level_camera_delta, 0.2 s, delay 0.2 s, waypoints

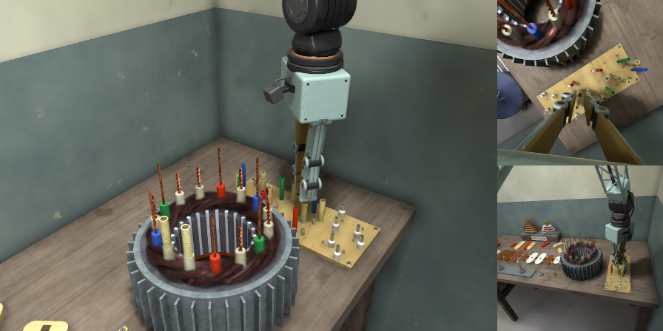R 105 467 687, 0 100 0, -22 0 98, 21. Camera 565, -1 52 85, 100 1 0

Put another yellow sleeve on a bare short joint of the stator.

R500530500500502500500
